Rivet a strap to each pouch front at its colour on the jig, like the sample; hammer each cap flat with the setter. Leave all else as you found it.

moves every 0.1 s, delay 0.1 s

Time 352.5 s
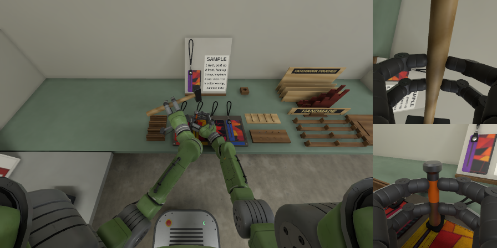C554 R514660380445498584584500555008t519487630i518510630m482511630r482488631e551628257 L483621370464499593475404489017t517518628i518485629m482485629r482516629e459640252 E500554

Ri503485490m503485490r503515492 L499524499497500506500i495530475m495527480r495471478
Ri503485490m503485490r503515492 L500421500510500474500i495530475m495528479r495472479
Ri503485490m503485490r503515492 L500481499502500494500i495529476m495531478r495475481
Ri503485490m503485491r503515493 L499581497490500525500i495530475m495530478r495474480
Ri503485490m503485490r503515492 L498539498496500511500i495530476m495527481r495471479
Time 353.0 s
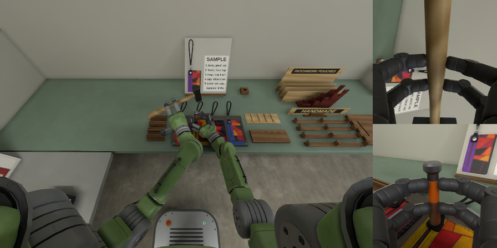C554 R514659380445497584584500555008t519487630i518510630m482511630r482488631e551628258 L483634370464501593486401496017t517518628i518485629m482485629r482515629e459640252 E500554

Ri503485490m503485490r503515492 L500430500509501478500i495530476m495527480r495472479
Ri503485490m503485490r503515492 L500406499511500470500i495529476m495529479r495473480
Ri503485490m503485491r503515493 L500426498508500476500i495529476m495530478r494474480
Ri503485490m503485490r503515492 L500463498504500487500i495529476m494529479r494473480
Ri503485490m503485490r503515492 L499487500i495529476m494529479r494473480
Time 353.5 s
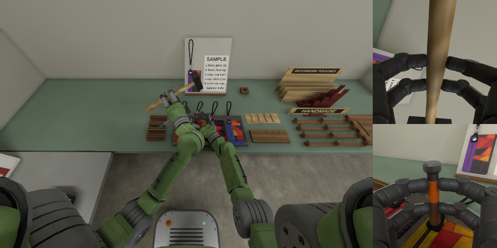C554 R514659380445497584584500555008t519487630i518510630m482511630r482488631e551628258 L483609369464501593461409486017t517518628i518485629m482485629r482515629e461638254 E500554

Ri503485490m503485490r503515492 L499499500501500499500i495529476m494529479r494473480
Rt499507496i503485490m503485490r503515492 Li495529476m494529479r494473480
Ri503485490m503485490r503515492 L499501498501500500500i495529476m494529479r494473480
Ri503485490m503485490r503515492 L500510499499500502500i495529476m494529479r494473480
Ri503485490m503485490r503515492 L501530500496500508500i495529476m494529479r494473480
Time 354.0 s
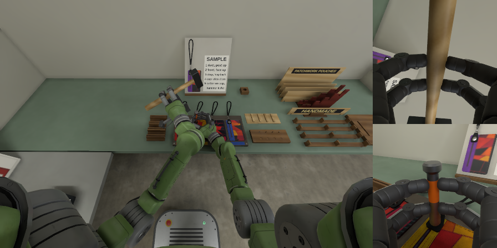C554 R514659380445498584584500555008t517487630i518510630m482511630r482488631e551628258 L483609369464500593461409485017t517518628i518485629m482485629r482515629e461638255 E500554

Ri503485490m503485490r503515492 L501586501489500526500i494529476m494529479r494473480
Ri503485490m503485490r503515492 L500617499485500537500i494529476m494529479r494473480
Ri503485490m503485490r503515492 L499524498497501507500i494530476m494529480r494473480
Ri503485490m503485490r503515492 L500419499510501474500i494530476m494527481r494472480
Ri503485489m503485490r503515492 L500480499502500493500i494529476m494531478r494475480
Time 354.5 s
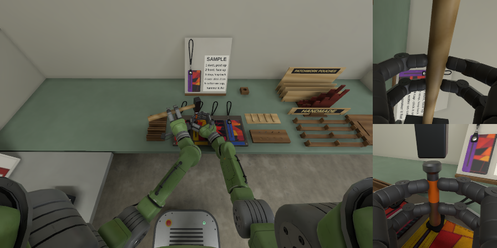C554 R514659380445498584584500555008t517487630i518510630m482511630r482487630e551628257 L483631369464501593484401495017t517518628i518485629m482484629r482514629e458641250 E500554

Rt501507496i503485490m503485490r503515492 L500578498490500523500i494530476m494530478r494474480
Ri502485490m502485490r503515492 L499523499497500506500i494530476m494527480r494471479
Ri502485490m502485490r503515492 L500420500510500475500i494530476m494528480r494472480
Ri502485490m502485491r503515493 L500481499502500494500i494529476m494531478r494475480
Ri502485490m502485491r503515493 L499579498490500524500i494530476m494530479r494474480
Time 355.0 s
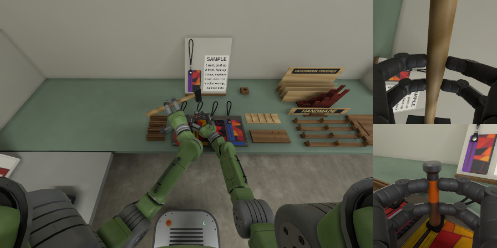C554 R514660380445498584584500555008t518487630i518510630m482511630r482487631e551628257 L483621370464500593475404491017t517518628i518485629m482486629r482516629e459640252 E500554

Ri502485490m502485490r503515492 L499524499497500506500i494530476m494527480r494471479
Ri502485490m502485490r502516492 L500421500510500475500i494530476m494528480r494472480
Ri502485490m502485490r502515492 L500481499502500494500i494529476m494531478r494475481
Ri502485490m502485491r502515493 L499579498490500524500i494529476m494530478r494474480
Ri502485490m502485490r502515492 L499524499497500506500i494530476m494527480r494471479
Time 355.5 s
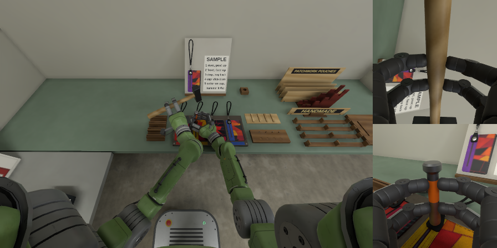C554 R514659380445497584584500555008t518487630i518510630m482511630r482487631e551628258 L483634370464502593486401497017t517518628i518485629m482485630r482515629e459640252 E500554

Ri502485490m502485490r502515492 L500421500510500475500i494530476m494528479r494472479
Ri502485490m502485490r502515492 L500482499502500494500i494529476m494531478r494475480
Ri502485490m502485491r502515493 L499578497490500524500i494529476m494530478r494474480
Ri502485490m502485490r502515492 L499524498497500506500i494530476m494527480r494471479
Ri502485490m502485490r502515492 L500421500510501474500i494530476m494528480r494472480
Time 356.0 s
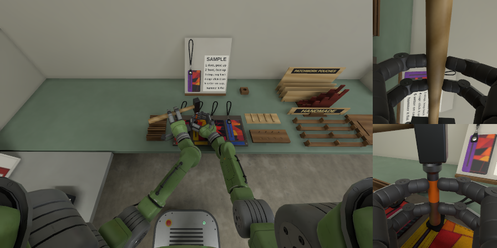C554 R514659380445497584584500555008t518487630i518510630m482511630r482487631e551628258 L483641369463502593494400500017t517518628i518485629m482487629r482517629e458641251 E500554

Ri502485490m502485490r502515492 L500481499502501494500i494529476m494531478r494475480
Ri502485490m502485491r502515493 L499578498491500524500i494529476m494530478r494474480
Ri502485490m502485490r502515492 L499524499498500506500i494530476m494527480r494471479
Ri502485490m502485490r502515492 L500420500510500475500i494530476m494528480r494472480
Ri502485490m502485490r502515492 L500482499501500495500i494529476m494531478r494475481
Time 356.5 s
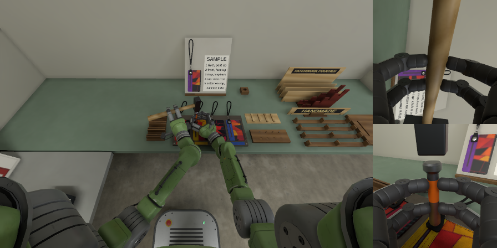C554 R514659380445498584584500555008t518487630i518510630m482510630r482487631e551628257 L483630369464501593483402494017t517518628i518485629m482484629r482514629e458641250 E500554

Ri502485490m502485491r502515493 L500579498490500524500i494529476m494530478r494474480
Ri502485490m502485490r502515492 L498524498498500506500i494530476m494527480r494471479
Ri502485490m502485490r502515492 L499421500510500475500i494530476m494528479r494472479
Ri502485490m502485490r502515492 L500482499501500494500i494529477m494531478r493475481
Ri502485490m502485491r502515493 L500579498490500524500i494530476m494530478r493474480
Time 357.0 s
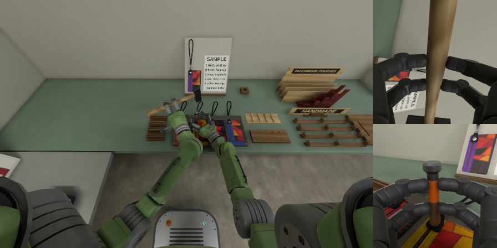C554 R514660380445498584584500555008t518487630i518510630m482511630r482487631e551628257 L483621370464500593475404491017t517518628i518485629m482485629r482515629e459640252 E500554

Ri502485490m502485490r502515492 L499524498498500506500i494530476m493527480r494471479
Ri502485490m502485490r502515492 L500421500510500475500i494530476m493528480r493472479
Ri502485489m502485490r502515492 L500482499501500494500i494529476m494531478r493475480
Ri502485490m502485491r502515493 L499579498490500524500i494529476m493530478r493474480
Ri502485490m502485490r502515492 L499523499498500506500i494530476m493527480r493471479
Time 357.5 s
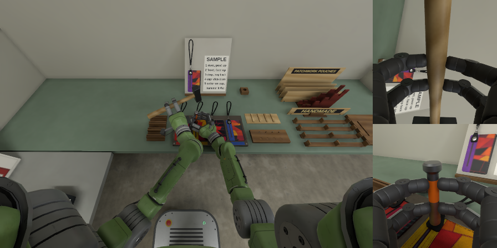C554 R514660380445497584584500555008t518487630i518510630m482511630r482487631e551628258 L483634370464503593486401497017t517518628i518485629m482485629r482515629e459640252 E500554

Rt500507496i502485490m502485490r502515492 L500421500510501475500i494530476m493528480r493472480
Ri502485490m502485490r502515492 L500481499502500494500i494529476m493531478r493475481
Ri502485490m502485491r502515493 L499579497490500524500i494529476m493530478r493474480
Ri502485490m502485490r502515492 L499524498497500506500i494530476m493527480r493471479
Ri502485490m502485490r502515492 L500421500510500475500i494530476m493528479r493472479
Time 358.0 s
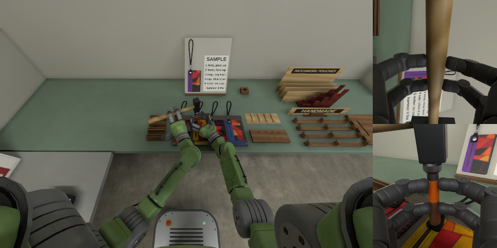C554 R514659380445497584584500555008t518487630i518510630m482511630r482487631e551628258 L483641369464502593494400499017t517518628i518485629m482487629r482517629e458641251 E500554

Ri502485490m502485490r502515492 L500481499502500494500i494529477m493531478r493475481
Ri502485490m502485491r502515493 L499579498490500524500i494530476m493530478r493474480
Ri502485490m502485490r502515492 L499524499497500506500i494530476m493527480r493471479
Ri502485490m502485490r502515492 L500421500510501475500i494530476m493528479r493472479
Ri502485490m502485491r502515493 L500482499502500495500i494529477m493531478r493475481
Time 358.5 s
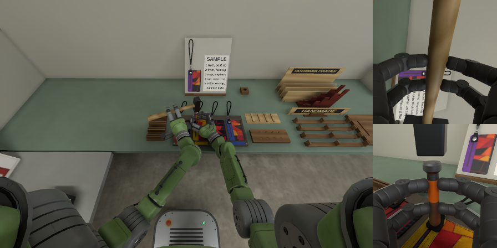C554 R514659380445498584584500555008t518487630i518510630m482510630r482487631e551628257 L483630369464501593483402495017t517518628i518485629m482484629r482514629e458641251 E500554

Ri502485490m502485491r502515493 L499581498490500525500i494529476m493530478r493474480
Ri502485490m502485490r502516492 L499538498496500510500i494530476m493527480r493471479
Ri502485490m502485490r502516492 L500430500509500478500i494530476m493527480r493472479
Ri502485490m502485490r502515492 L500406499510500470500i494529476m493529478r493473480
Ri502485489m502485490r502515492 L499427498508500476500i494529476m493530478r493474480
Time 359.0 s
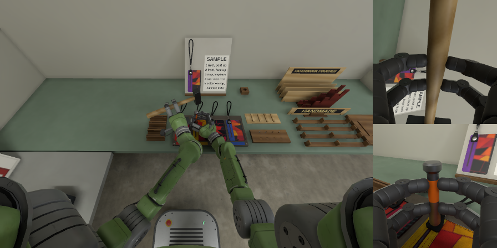C554 R514660380445498584584500555008t518487630i518510630m482511630r482487631e551628257 L483621369464501593474404491017t517518628i518485629m482485629r482515629e459640251 E500554

Ri502485490m502485490r502515492 L499463498505500487500i494529476m493529479r493473480
Ri502485490m502485490r502515492 Li493529476m493529479r493473480
Ri502485490m502485490r502515492 Li493529476m493529479r493473480
Ri502485490m502485490r502515492 L500498499i493529476m493529479r493474480
Ri502485490m502485490r502515492 L500498499i493529476m493529479r493474480
Ri502485490m502485490r502515492 Li493529476m493529479r493474480
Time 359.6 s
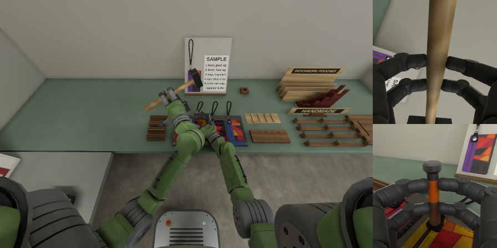C554 R514659380445498584584500555008t518487630i518510630m482511630r482487631e551628258 L483608369465502594460410486017t517518628i518485629m482485629r482515629e461637255 E500554

Ri502485490m502485490r502515492 Li493529476m493529479r493474480
R500499498i502485490m502485490r502515492 Li493529476m493529479r493474480
R500490498i502485490m502485490r502515492e500493498 Li493529476m493529479r493474480e500501500
R500483499i502485490m502485490r502515492 Li493529476m493529479r493474480
R500480499i502485490m502485490r502515492 Li493529476m493529479r493474480
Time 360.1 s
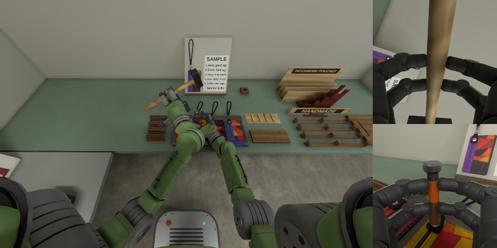C554 R514657379445498584584501555008t518487630i518510630m482511630r482487631e551627256 L483609369465501594460409486017t517518628i518485629m482485629r482515629e461638254 E500554

R499485498i502485490m502485490r502515492 Li493529476m493529479r493474480
R499492498i502485490m502485490r502515492 Li493529476m493529479r493474480
Ri502485490m502485490r502515492 Li493529476m493529479r493474480
Ri502485490m502485490r502515492 Li493529476m493529479r493474480
Ri502485490m502485490r502515492 Li493529476m493529479r493474480
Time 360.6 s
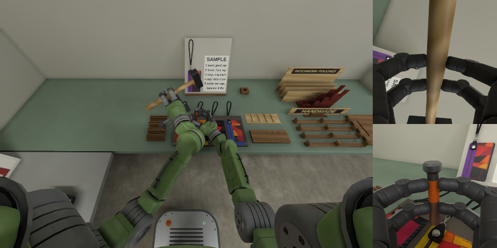C554 R514653379445498584584501555008t518487630i518510630m482511630r482487631e551625255 L483609369465501594460409486017t517518628i518485629m482485629r482515629e461638255 E500554

Ri502485490m502485490r502515492 Li493529476m493529479r493474480
Ri502485490m502485490r502515492 Li493529476m493529479r493474480
R500502499500500501500i502485490m502485490r502515492 Li493529476m493529479r493474480
R500510499i502485490m502485490r502515492 Li493529476m493529479r493474480
R500514499i502485490m502485490r502515492 Li493529476m493529479r493474480
R500512499i502485490m502485490r502515492 Li493529476m493529479r493474480
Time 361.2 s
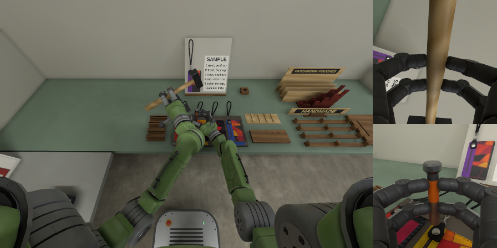C554 R514655379445498584584501555008t518487630i518510630m482511630r482487631e551626256 L483609369465501594460409486017t517518628i518485629m482485629r482515629e461638255 E500554

R500510499i502485490m502485490r502515492 Li493529476m493529479r493474480
R500508499i502485490m502485490r502515492 Li493529476m493529479r493474480
R500506498i502485490m502485490r502515492 Li493529476m493529479r493474480
Ri502485490m502485490r502515492 Li493529476m493529479r493474480
Ri502485490m502485490r502515492 Li493529476m493529479r493474480
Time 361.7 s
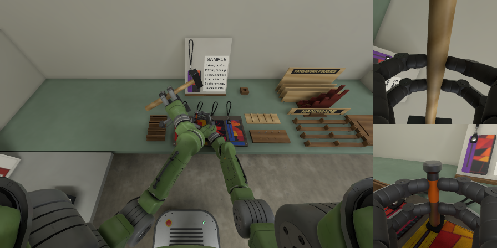C554 R514659380445497584584501555008t518487630i518510630m482510630r482487631e551628258 L483608369465501593460409486017t517518628i518485629m482485629r482515629e461638255 E500554

Ri502485490m502485490r502515492 Li493529476m493529479r492474480
Ri502485490m502485490r502515492 Li493529476m493529479r492474480
Ri502485489m502485490r502515492 L500500499i493529476m493529479r492474480
Ri502485489m502485490r502515492 L501507500499500501500i493529476m493529479r492474480
Ri502485490m502485490r502515492 L502523501496501506500i493529476m493529479r492474480
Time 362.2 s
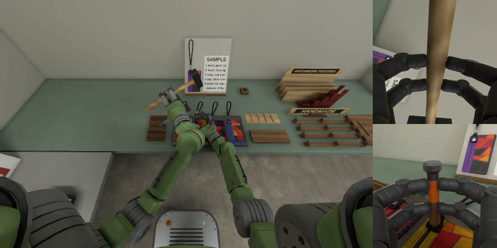C554 R514659380445497584584501555008t518487630i518510630m482510630r482487631e551628258 L483609369465501593460410486017t517518628i518485629m482485629r482515629e461638255 E500554

Ri502485490m502485490r502515492 L502577502490500524500i493529476m493529479r492474480
Ri502485490m502485490r502515492 L501620501485500538500i493529476m493529479r492474480
Ri502485490m502485490r502515492 L500537499495500511500i493530476m492529479r492473480
Ri502485490m502485490r502516492 L500421499510500474500i493529476m492528479r492473479
Ri502485490m502485491r502515493 L500470498503501490500i493529477m493530478r492474481
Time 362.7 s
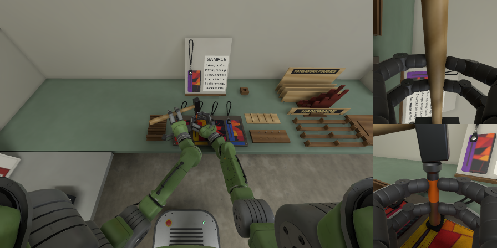C554 R514660380445497584584501555008t518487630i518510630m482510630r482487631e551628258 L484638370464503593490400499017t517518628i518485629m482484629r482514629e459641251 E500554

Ri502485490m502485491r502515493 L499575498491501523500i493529476m493530478r492474480
Ri502485490m502485490r502516492 L499535499496500509500i493530476m492526480r492471479
Ri502485490m502485490r502516492 L500421500510500474500i493529477m492529479r492473480
Ri502485490m502485490r502515492 L500470499503500491500i493529477m493530478r492474481
Ri502485490m502485490r502515492 L499576498490500524500i493529476m493530478r492474480
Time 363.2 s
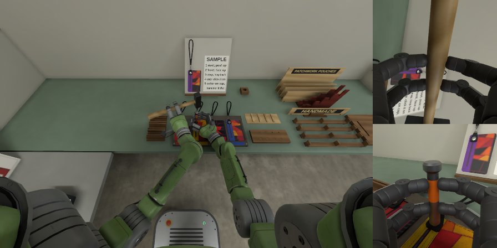C554 R514660380445497584584501555008t518487630i518510630m482510630r482487631e551628257 L484625370465502593476403493017t517518628i518485629m482484629r482514629e460640252 E500554

Ri502485490m502485490r502515492 L499534499496500509500i493530476m492527480r492471479
Ri502485490m502485490r502516492 L500421500510500475500i493529477m493529479r492473480
Ri502485490m502485490r502515492 L500471499503500491500i493529477m493530478r492475481
Ri502485490m502485490r502515492 L500577498491500524500i493529477m493530478r492474480
Ri502485490m502485490r502515492 L499535498496500509500i493530477m492527480r492471479
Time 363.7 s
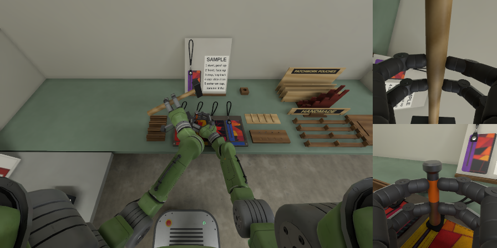C554 R514660380445497584584501555008t518487630i518510630m482511630r482487631e551628258 L484625370464503593477403494017t517518628i518485629m482487629r482517629e460640253 E500554

Ri502485490m502485490r502516492 L499422499510500474500i493529477m493529479r492473480
Ri502485490m502485490r502515492 L500471499503500491500i493529477m493530478r492475481
Ri502485490m502485490r502515492 L500576498490500524500i493529476m493530477r492474480
Ri502485490m502485490r502515492 L499535499496500510500i493530477m492527480r492471479
Ri502485490m502485490r502516492 L499422500510501475500i493529477m493529479r492473480
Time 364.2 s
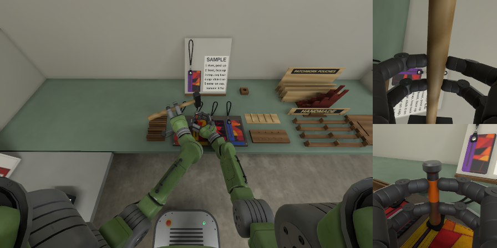C554 R514660380445497584584501555008t518487630i518510630m482511630r482487631e551628259 L484640370463503593492400500017t517518628i518485629m482485629r482515629e459641252 E500554

Ri502485490m502485490r502515492 L500471499503501490500i493529477m493530478r492475481
Ri502485490m502485490r502515492 L500576498490500523500i493529477m493530478r492474480
Ri502485490m502485490r502515492 L499535499496500510500i493530477m492527480r492471479
Ri502485490m502485490r502516492 L500421500510500475500i493529477m493529479r492473480
Ri502485490m502485490r502515492 L500471499503500491500i493529477m493530478r492474481
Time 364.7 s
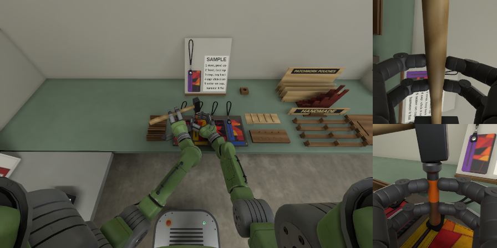C554 R514660380445497584584501555008t518487630i518510630m482510630r482487631e551628258 L484637370464502593490401499017t517518628i518485629m482484629r482514629e459641251 E500554

Ri502485490m502485490r502515492 L500576497491500524500i493529477m493530478r492474480
Ri502485490m502485490r502515492 L499535498496500509500t502481489i500529479r500471479
Ri502485490m502485490r502515492 L500421500510500474500
Ri502485490m502485490r502515492 L500471499503500491500t502481488m500531477r500475480
Ri502485490m502485490r502515492 L500576498490500524500
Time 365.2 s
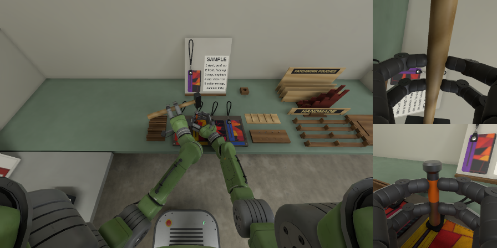C554 R514660380445497584584501555008t518487630i518510630m482510630r482487631e551628257 L484625370464502593476403493017t517518629i518485629m482484629r482514629e460640252 E500554

Ri502485490m502485490r502515492 L499535499496500509500i500530477m500527478r500471478
Ri502485490m502485490r502515492 L499421500510500475500i500529478r500473480
Ri502485490m502485490r502515492 L499471499503500491500
Ri502485490m502485490r502515492 L500576498491500523500
Ri502485490m502485490r502515492 L499536499496500509500r500471479
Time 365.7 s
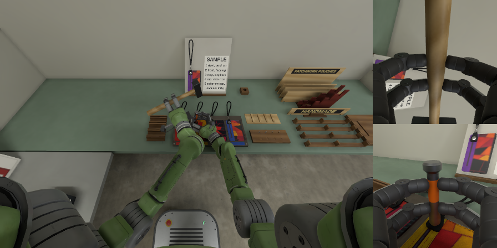C554 R514660380445497584584501555008t518487630i518510630m482511630r482487631e551628258 L484625370464502593477403494017t517517629i518485629m482487629r482517629e460640253 E500554

Ri502485490m501485490r502516492 L500421500510501475500
Ri501485490m501485490r502515492 L500471498503501491500
Ri501485490m501485490r502515492 L500577497490500524500m500531476r500474480
Ri501485490m501485490r502515492 L499535499496500509500m500527479r500471479
Ri501485490m501485490r502515492 L499422500510500475500m500530477r500473480
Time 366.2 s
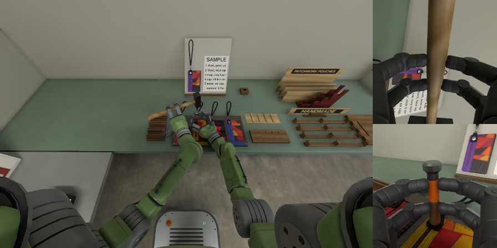C554 R514660380445497584584501555008t518487630i518510630m482511630r482487631e551629259 L484640370464503593492400500016t517517629i518485629m482485629r482515629e458641252 E500554

Ri501485490m501485490r502515492 L499471499503500491500
Ri501485490m501485490r502515492 L500576498490500523500
Ri501485490m501485490r502515492 L499535499496500509500
Ri501485490m501485490r501515492 L500421500510500475500
Ri501485490m501485490r501515492 L500471499503500491500
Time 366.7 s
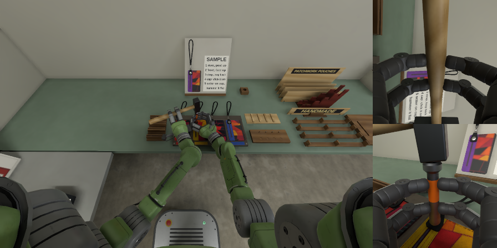C554 R514660380445497584584501555008t518487630i518510630m482510630r482487631e551628258 L484637370464503593489401499017t517518629i518485630m482484630r482514629e459641251 E500554

Ri501485490m501485490r501515492 L500578497490500524500
Ri501485490m501485490r501515492 L499548498494500513500
Ri501485490m501485490r501516492 L499436500509500479500
Ri501485490m501485490r501515492 L499405499511500470500
Ri501485490m501485490r501515492 L500423498509500475500
